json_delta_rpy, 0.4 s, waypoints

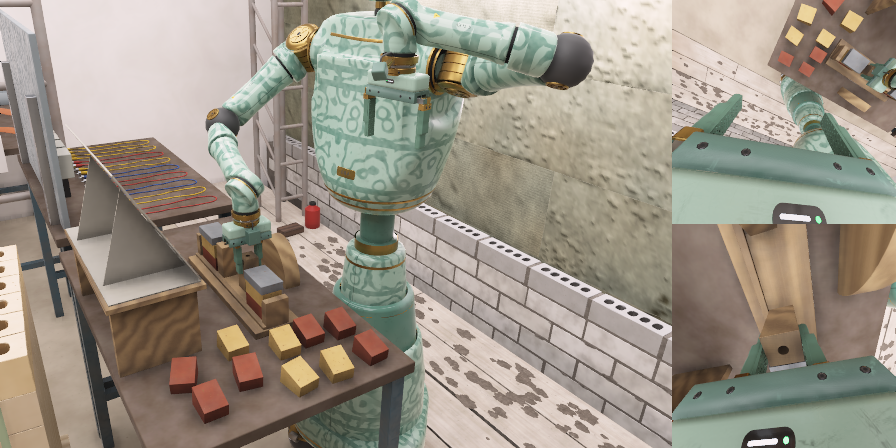R 386 -106 108, 0 1 -100, -96 27 0, 40. L 316 263 504, 1 0 -100, 0 -100 0, 110. Base. Camera 1200 895 800, -69 -60 -41, -67 75 2

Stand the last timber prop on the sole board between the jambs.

{"right": {"position": {"x": 0.8, "y": 1.6, "z": -1.4}, "grip": 0.31}, "left": {"position": {"x": 0.0, "y": 0.1, "z": -0.1}}, "base": {"forward": 0.1, "left": 0.0, "turn_left": 0.0}}
